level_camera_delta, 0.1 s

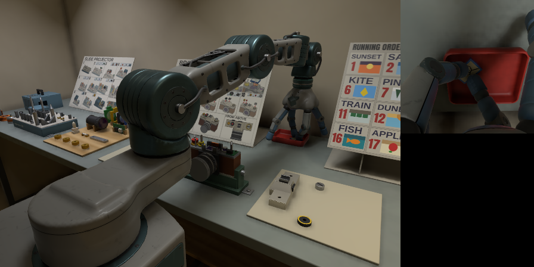R 321 317 821, 0 100 0, -16 0 99, 4, tips 0 -11 158, 98 0 155, 0 12 158, -101 0 155. Base. Camera 350, -1 35 94, 100 3 0

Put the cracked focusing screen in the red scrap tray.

R500507500500500500496t500509496i500500500m500487493r501500500 B500500500
